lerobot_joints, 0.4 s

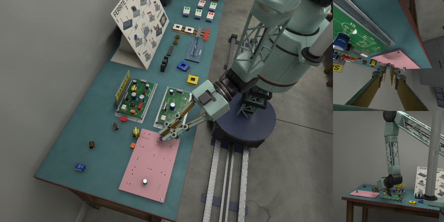R joints -63 58 134 15 -73 3, 467 681 61, 60 64 -48, -73 69 0, 14. Torso joints 158. Base. Camera 418 1045 772, 9 -54 -84, -96 -28 7
{"j1.pos": -63.4, "j2.pos": 57.7, "j3.pos": 134.3, "j4.pos": 15.3, "j5.pos": -72.9, "j6.pos": 3.4, "grip.pos": 8, "t1.pos": 158.1, "forward.pos": 0.0, "left.pos": 0.0, "turn_left.pos": 0.0}

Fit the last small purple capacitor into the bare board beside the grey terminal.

{"j1.pos": -58.3, "j2.pos": 46.3, "j3.pos": 135.4, "j4.pos": 7.8, "j5.pos": -46.8, "j6.pos": -1.4, "grip.pos": 0, "t1.pos": 158.2, "forward.pos": 0.0, "left.pos": 0.0, "turn_left.pos": 0.0}
